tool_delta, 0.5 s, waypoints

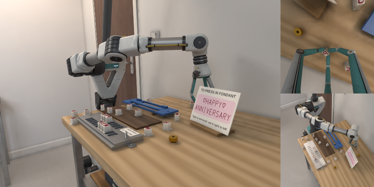R 287 243 860, 12 99 0, -46 6 88, 17, tips 0 -17 198, 9 5 196, -13 11 198. Camera 268, -1 19 98, 100 4 0

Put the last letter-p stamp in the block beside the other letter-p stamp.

R499498476500500499501t500502500i505504502m499493500
